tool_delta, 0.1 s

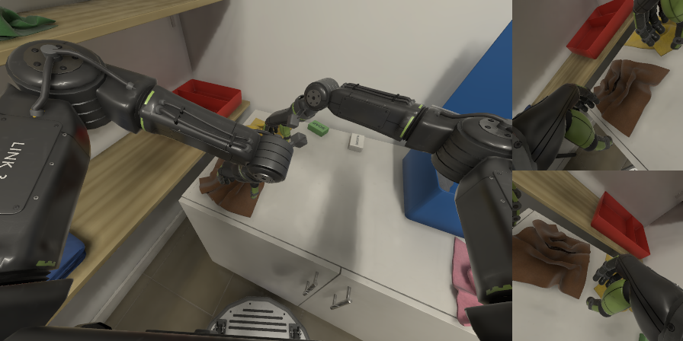R 66 424 491, 1 100 1, -81 1 58, 32, tips 15 24 125, 21 71 125, 4 71 126, -12 71 121, -28 73 110. L -34 421 315, 0 100 1, 65 1 -76, 66, tips 15 -7 125, 21 -88 126, 4 -87 125, -13 -85 121, -27 -87 109. Base. Head 3 49. Camera 573, 0 75 66, 100 0 0

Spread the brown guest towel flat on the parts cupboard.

R501505519500500499501t500499500i500500500m500499499r500500500l500499500 L503501519500500497489t500495500i500506500m500505500r500504500l500505500 B500500500 E500500
